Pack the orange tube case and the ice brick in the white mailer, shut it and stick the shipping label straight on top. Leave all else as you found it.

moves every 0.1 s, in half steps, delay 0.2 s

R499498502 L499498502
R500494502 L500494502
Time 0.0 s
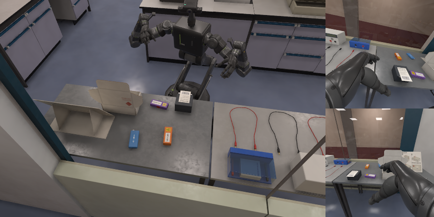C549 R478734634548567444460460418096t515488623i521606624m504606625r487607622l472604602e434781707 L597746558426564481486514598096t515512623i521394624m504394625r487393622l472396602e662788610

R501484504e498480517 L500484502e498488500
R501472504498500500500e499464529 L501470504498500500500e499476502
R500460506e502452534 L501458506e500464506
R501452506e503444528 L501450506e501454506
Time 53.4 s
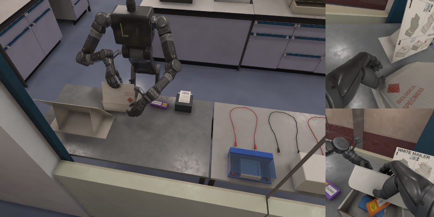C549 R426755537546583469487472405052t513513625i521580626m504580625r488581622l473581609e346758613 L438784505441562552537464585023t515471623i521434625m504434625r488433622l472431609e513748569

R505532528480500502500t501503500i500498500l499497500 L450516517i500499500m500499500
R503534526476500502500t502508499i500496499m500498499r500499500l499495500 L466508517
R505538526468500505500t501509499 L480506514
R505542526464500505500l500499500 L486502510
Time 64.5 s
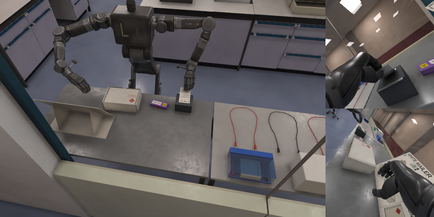C549 R362770540527595484582469452050t515514624i521579625m504580625r488580621l473582609e312716630 L540770540486567427513574566000t515456623i521445625m504446625r488449621l472448609e579689620

L500450506e486448500
L500474504
hold
Lt501493498i500506498m500505498
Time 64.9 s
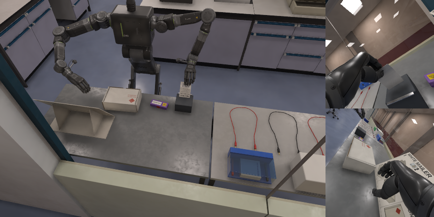C549 R362770540527595484582469452050t515514624i521579625m504580625r488580621l473582609e312716630 L540758541486567427513574566000t515456623i521445625m504446625r488449621l472448609e576678620

hold
hold
Rt508504501i501507500m500501501
Rt535522497i501520499m500514502r499507501l499501500
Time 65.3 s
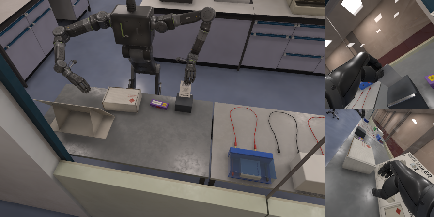C549 R362770540527595484582469452050t515514624i521579625m504580625r488580621l473582609e312716630 L540758541486567427512574566000t515457624i521445625m504446625r488449621l472448609e576678620

Rt552544483i503543489m500539499r498523500l496510498
Rt545562465i505552476m500559486r496546491l493520493
Rt510568455m500555477r496550482l490534482
Rt487551464m500533479r497538479l491529481
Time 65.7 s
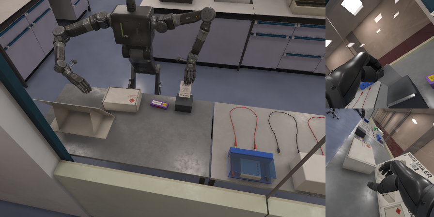C549 R362770540527595484582469452051t560543617i523611620m504607627r486596622l471588608e312716630 L540758541486567427513574566000t515457624i521445625m504446625r488449621l472448609e576678620

Rt485525482i501509491m500513488r499515488l495518485
Rt490508496m500505495r499506494 Lm500505497
Rt496502499m500503497r499504495l499503496
R504502500 L486496490
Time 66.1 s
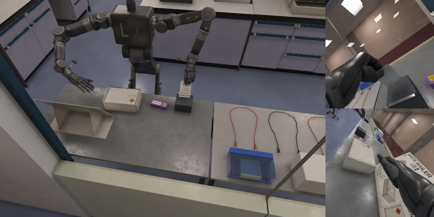C549 R362770540527595484582469452029t559602575i527641599m504651604r483640602l461620588e312716630 L540758541486567427513574566000t515457624i521445625m504446625r488449621l472448609e576678620

R508506502500498500500t500500499 L466494477
R510508502500496500500t499501500r500501499 L439490457498500500500
R510508502500496500500 L419488444498500498500
R510508500500496500500 L407488436
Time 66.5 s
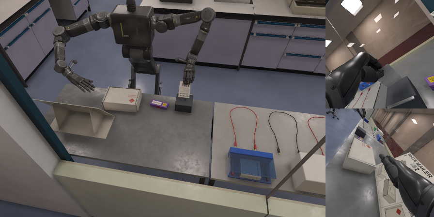C549 R363771540527595484582469453030t557604574i527643597m504654602r482644598l460623585e312717629 L536757538486567427513574566000t515457624i521445625m504447625r488449621l472448609e577682620

R510510500 L403488436
R508510502500498500500 L401486442498500500500
R510508502500496500500 L397486448
R510508502 L391488460498502498500t500493497m501505497
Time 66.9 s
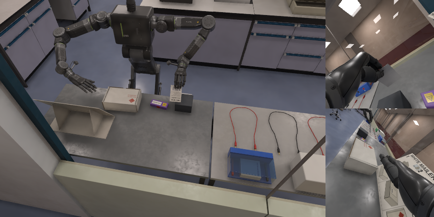C549 R365773540527595485583469455029t556604574i527643597m504654602r482645597l460623585e313718628 L518756526487567427513574565000t515457624i521445625m504447625r488449621l472448609e579702617

R510508502500496500500 L387490472498502498500
R510508502 L384492484
R510508502500496500500 L380494496e433614441
R510508502 L382494508e425598441
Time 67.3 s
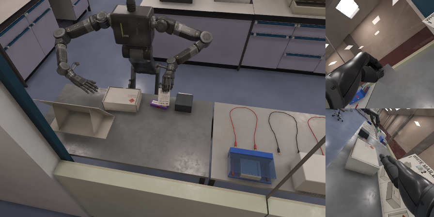C549 R367775540527595486585469457029t556604574i527643597m504654602r482645597l460623585e313719627 L496754519487566426514575565000t515457624i521445625m504447625r488449621l472448609e571730609

R510508502500496500500 L384494516498500498500e417590446
R512508502 L388496522e411586454
R512508502500496500500 L387498528e405580456
R512508504 L389498534498502500500e399572462
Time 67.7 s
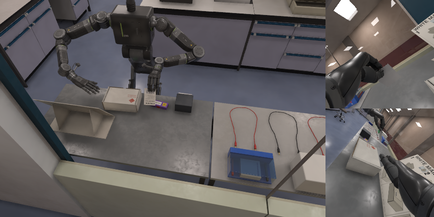C549 R369776540528595486586469459029t556604574i527643597m504654602r482645597l460623585e314720626 L473753521487566426514575564000t515457624i521445625m504447625r488449621l472448609e555749599

R512508504500496500500 L389498536e393566468
R512508504 L391498538e387558476
R512506502500496500500 L391498538e386550480
R512506502 L391498538498500500500e384542484
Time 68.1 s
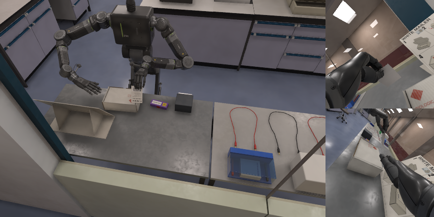C549 R371779541528595487586469461029t556604574i527643597m504654602r482645597l460623585e315721625 L451753527487565425515576563000t515457624i521445625m504447625r488449621l472448609e534762592

R512508502500496500500 L393500538e384534488
R512508502 L407510536e402526500
R514506502500496500500 L425526532e426520509
R514506502 L454544523
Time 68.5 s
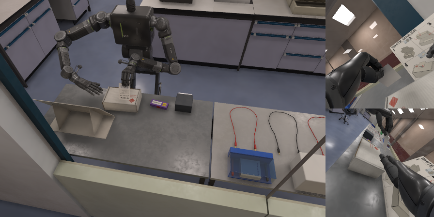C549 R373780541529595488587469463029t556604574i527643597m504654602r482645597l460623585e316722624 L430753534487564425515576563000t515457624i521445625m504447625r488449621l472448609e512769591

R514508504500496502500 L482554516500502500500
R514508504 L500552516
R514508502500496500500 L504544518
R512506502 L504536522
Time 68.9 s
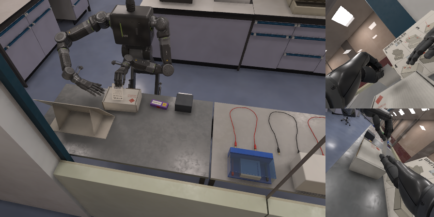C549 R375782541528595488588469464029t556604574i527643597m504654602r482645597l460623585e316723622 L421762539487564424516576563000t515457624i521445625m504447624r488449621l472448609e509772595

R512506502500496500500 L504532522
R512506502 L504528522e506506512
R512508502500496500500 L506528518e506504510
R512508502 L506526514e504504510
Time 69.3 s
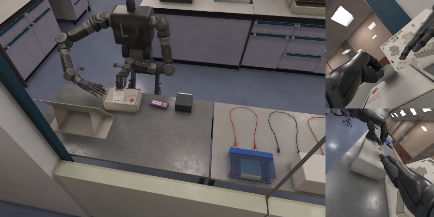C549 R378784541529595489589469466029t556604574i527643597m504654602r482645597l460623585e317725621 L422769543487564425516577562000t515457624i521445625m504447624r488449621l472448609e510774599

R514508502500496500500 L504524512e502504512
R514508502 L502518510e500502508
R512508502500496500500 L502516506
R508504502
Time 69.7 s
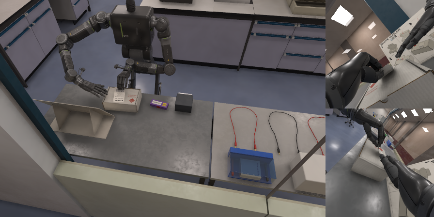C549 R380786541529595490590469468029t556604574i527643597m504654602r482645597l460623585e318726620 L422775545487564425516576563000t515457624i521445625m504447624r488449621l472448609e511775600

L502504502
hold
L502498502
hold
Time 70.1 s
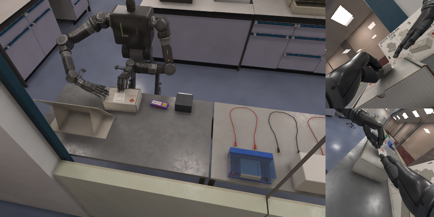C549 R381787541529595490590469470029t556604574i527643597m504654602r482645597l460623585e319726619 L422777546487564425516576562000t515457624i521445625m504447624r488449621l472448609e512775601

hold
hold
R504496502 L504498502
hold
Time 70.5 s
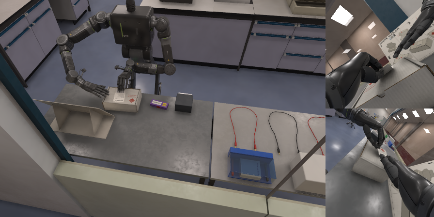C549 R381787541529595490590469470029t556604574i527643597m504654602r482645597l460623585e319726619 L422777546487564425516576563000t515457624i521445625m504447624r488449621l472448609e512775601

R504496502 L504498502
L504498502500498500500
hold
hold
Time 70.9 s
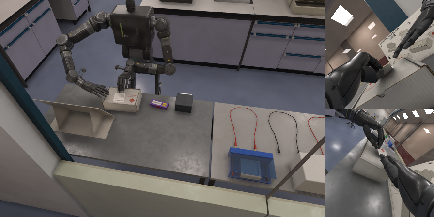C549 R381787542529595490590469470029t556604574i527643597m504654602r482645597l460623585e319726619 L423776546487564425516576563000t515457624i521445625m504447624r488449621l472448609e512775601

hold
R536504497
R568512493
R588516490e527512459
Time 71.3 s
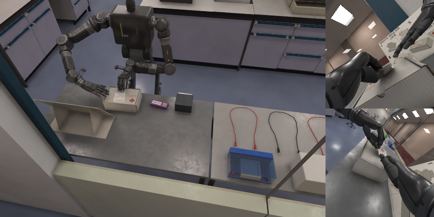C549 R381787542529595490590469469029t556604574i527643597m504654602r482645597l460623585e319727619 L423777546488564425515576563000t515457624i521445625m504447624r488449621l472448609e512775601

R580518490
R558522493 Li499507497m500505497
R532528497
R510530500
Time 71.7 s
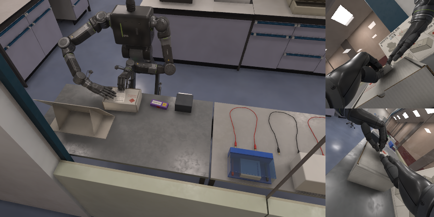C549 R397791539529595491590469470029t556604574i527643597m504654602r482645597l460623585e324729612 L423777546488564425515576563000t516457624i521445625m504447624r488449621l472448609e512775601

R502528502t498500501
R496528502
R496528504i500498502
R496524504i500498503m500497503
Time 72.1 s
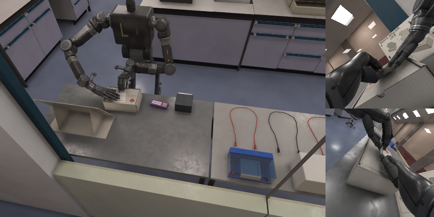C549 R399796539530595490590468470032t556604574i527646594m504655600r482646596l460623585e326733611 L423777546488564425515576563000t515458624i521446625m504448624r488449621l472448609e512775601

R498518504502500506500i500495507m500496505r500497504
Ri500493509r500496505
Ri499492510
Ri500493509m500494507
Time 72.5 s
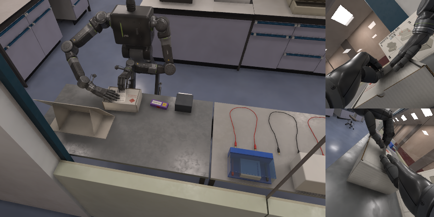C549 R399797539532594488589466470034t555604575i527649590m505657597r482648594l460623584e327735612 L423777546488564425515576563000t515458624i521446625m504448624r488449621l472448609e512775601

Rm500494508r500495506l500499501 Lt500495499i500503499m500502499
Ri500493509m499493508 Lt500499500i500499500m500499500
Ri499490511r500494507 Lt500501500r500499500l500499500
Ri499490511m499492509 Lt500501499i500498500m500498500r500498500l500498500
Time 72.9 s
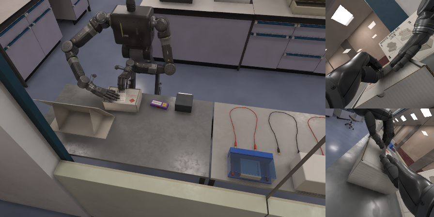C549 R399797539533594488589465470033t555604575i527648592m505657598r482647594l460623585e327735612 L423777546488564425515576563000t515459624i521446625m504448624r488449621l472448609e512775601

Ri499490511r500494507 Lt500501499i500497500m500497500r500497500l500497500
R496518504i499490511m500491509 Lt500501499i500497500m500497500r500496500l500496500
Ri499490511r500494506 Lt500508500i500491501m500491501r500489500l500491500
Ri499490511m500491509 Lt500510499m500490501r500488501l500487500
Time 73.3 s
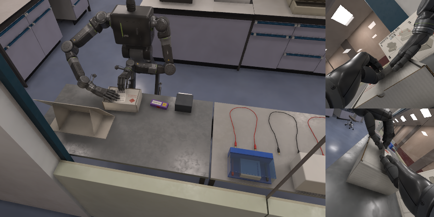C549 R399797539533594488589465471032t555604575i527645594m504655600r482646596l460622585e327735612 L423777546488564424515576563004t515463625i521443624m504446624r488447621l473446609e512775601

Ri499490510r501494506 Lt499509499m500492501l500490500
Ri499490510 Ll500494500
Rm500491510 Lt498502499
Rr501494507 Lr499499500
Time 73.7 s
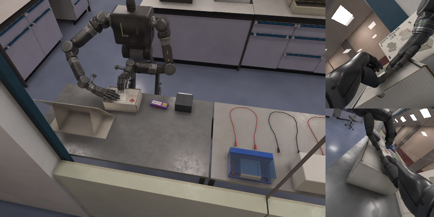C549 R399797539533594488589465471031t555604575i527644596m504654600r482645597l460622585e327735612 L423777546488564424515577562024t516474624i521435625m504436625r488435622l473433609e512775601

Ri498490510 L502498506t498499499
L502498510
Ri498490510m500490510 L504498516t498498500
L504498520t498497500
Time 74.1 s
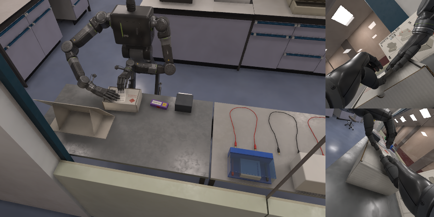C549 R399797539533593488589464471030t555604575i527644596m504654601r482645597l460622585e327735612 L423776546488564424515577562025t516475624i521435625m504435625r487434622l473432609e512775601

Ri498490510r500494506 L504496524t498497500
L505494528t498497500
Rm498491510r498494505 L505492532
Rm497491510 L505492536
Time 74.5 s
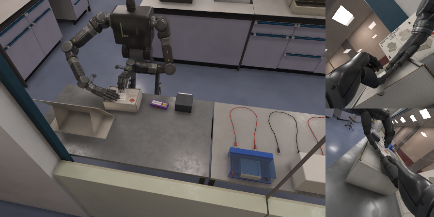C549 R399796539534593488589464472030t555604575i528643597m506653602r484644598l460622585e326735613 L423777549488564424515577562023t515473624i521435625m504435625r487434622l473432609e512776603

Ri496491509m495491509r497495505 L505488538t499498499
Rr497495505 L505484538
Rm495491509r498495505 L504488524t501500500e500502504
Rm496491509
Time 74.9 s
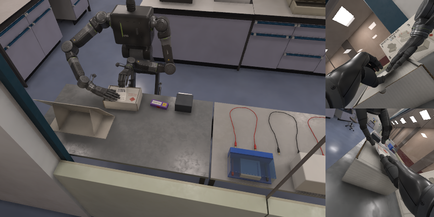C549 R399796539534593487589464472029t555604575i527643598m506654602r483644598l460622585e327735613 L424775555487564424515577562021t514471624i521435625m504435625r487434622l473432609e512777607

Rm496491509 L500498498
hold
Ri499492508r499495506
hold
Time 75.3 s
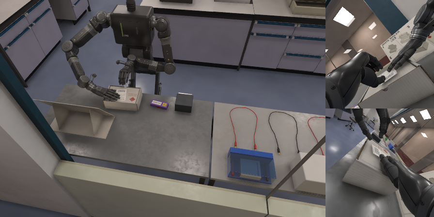C549 R399796540534593488589464472029t555604575i526643598m505654602r482644598l460622585e327735613 L424774558488564424515577562021t515471624i521435625m504435625r487434622l473432609e512777606

hold
L502502494
Rr499495505 L500504492
Ri499493507m495491509
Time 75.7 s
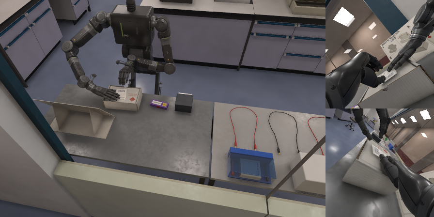C549 R399796540534593487589464472029t555604575i526643598m505653602r482644598l460622585e327735613 L424774558488564424515577562021t515471624i521435625m504435625r487434622l473432609e512777606

hold
Rr500496505
Ri500493507m495490509 L502500496
Rr500496505
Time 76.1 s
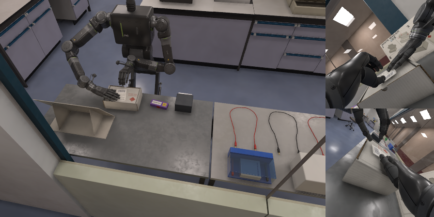C549 R399796540534593487589464472030t555604575i526643597m505654602r482644598l460622585e327735613 L424774558488564424515577562021t515471624i521435625m504435625r487434622l473432609e512777606

R498512504r500497504 L512492494t500506500i500494500m500494500r500495500l500494500
R504496514506500512500r499497503 L530480491t500512500i500489500m500488500r500490500l500489500
R506484520i500494507m497490510r500496504 L554464489t500516500i500484500m500485500r500486500l500484500
R506478518m499492508 L576450488t500518500i500483500m500484501r500484500l500483499
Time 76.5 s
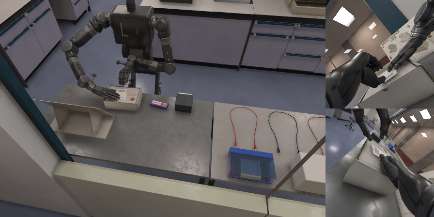C549 R399795540533594488589465471028t555604575i525641599m502651603r481643600l460622585e326734613 L426773557488564424515576563032t515476624i521430626m504430625r487429622l473427609e514776606

R505478526i501497503m500495505r501499500e484468502 L590444484498496504500t500518500i500482500m500482500r500482500l500487499e576472488
R507482544i501501498r501501498e478470514 L597446474496490510500t500514500i500487500m500486500r500486500l500491498e578468490
R507490558i500504496m501501500r500505495e477478526 L597456464496484516500e572468497
R507498564i500507493m504506494r500506493e479488532 L595466456494478522500l500497499e564470505
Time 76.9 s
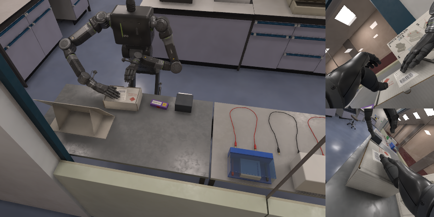C549 R400792546530595490590469471022t555604575i526637604m500645610r482637606l460622585e322729615 L442763553488563424511577562074t515498625i521408626m504409625r487408622l473408608e528771604

R507508552i500505495m504508493e485496526 L593474450494476524500e556472507
R505518534m503506493r500503496e494504516 L595476446493474526500e552472507
R502526516r500504496 L593476446493474526500e546472507
R498528506m501502497 L595476446493472526500l500499500e542472505
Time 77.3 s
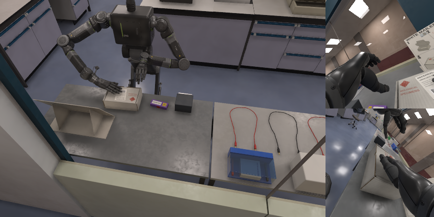C549 R402793556529595490591469471030t555604575i526643597m504653603r483641603l460622585e319728620 L461757543490559420490579560080t515501624i521406626m504406625r487406622l473405607e540765605

R496526502m501501498 L595478446495472526500e538472505
R496522502m500501499r500502498 L595478446495472526500e536474503
R500508502m500499500 L593476446495474526500e532474501
R504490500r499500500 L593476446495474526500e528476501
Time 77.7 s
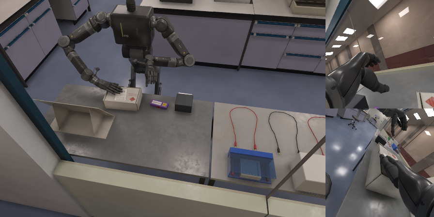C549 R401797556531594489590467471031t555604575i527645596m504655600r483646596l460622585e319730621 L479752532494554416465577552080t515501624i521406626m504406625r487406622l473406607e549760606

R500466500r500499500 L583478450494476522500e522478500
R488440498m501498501r500500499 L569482461494480518500e514482498
R466424501m501501498r500499500 L546486475496486512500
R440424505m500503496r500499501 L522492490
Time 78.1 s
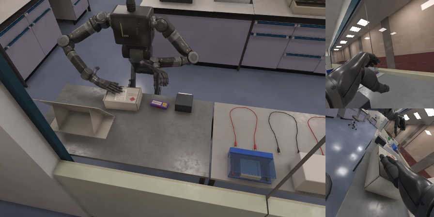C549 R401791556530595490590469471029t555604575i526644597m504651605r482646596l460622585e318727621 L496748522499551414445572543080t515501624i521406626m504406625r487406622l473406607e554755606

R416434510
R400444512
R394452514
R388454514e479464554
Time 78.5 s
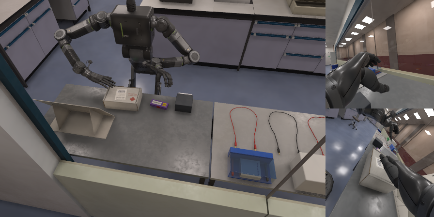C549 R386778558529595490591469471029t555604575i526644597m504651605r482645597l460622585e312719631 L499747520501550414442571541080t515501624i521406626m504406625r487406622l473406607e554754606

R390456514e483464548
R392456512
R416464510
R452480507
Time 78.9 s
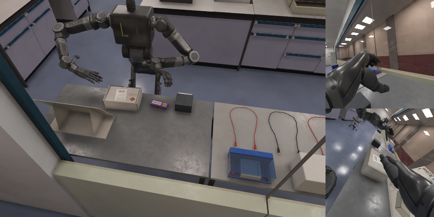C549 R364769561529595490591469471029t555604575i526644597m504651605r482645597l460622585e309713641 L499747520501550414442571541080t515501624i521406626m504406625r487406622l473406607e554754606

hold
hold
hold
hold
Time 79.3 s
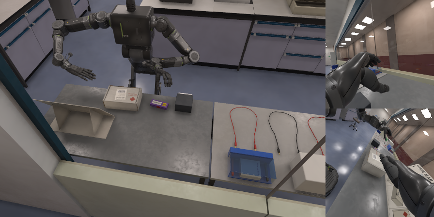C549 R358767562529595490591469471029t555604575i526644597m504651605r482645597l460622585e308711644 L498747521501550414442571541080t515501624i521406626m504406625r487406622l473406607e554754606

hold
R502500498 L502498502
L502498504
hold
hold
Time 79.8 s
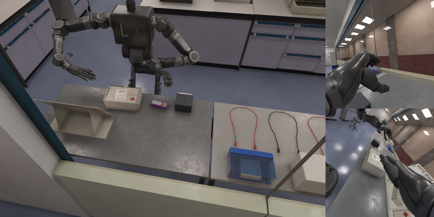C549 R358767561529595490591469471029t555604575i526644597m504651605r482645597l460622585e308712643 L498747521501550414442571541080t515501624i521406626m504406625r487406622l473406607e554754606

hold
hold
hold
hold
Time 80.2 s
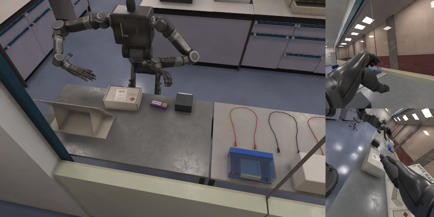C549 R358767561529595490591469471029t555604575i526644597m504651605r482645597l460622585e308712643 L499747521501550414442571541080t515501624i521406626m504406625r487406622l473406607e554754606

hold
hold
hold
hold
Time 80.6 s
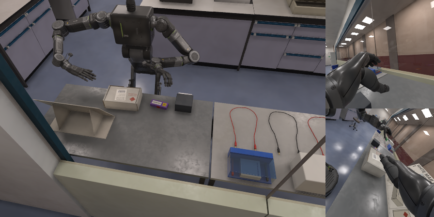C549 R358767561529595490591469471029t555604575i526644597m504651605r482645597l460622585e308712643 L499747521501550414442571541080t515501624i521406626m504406625r487406622l473406607e554754606

done
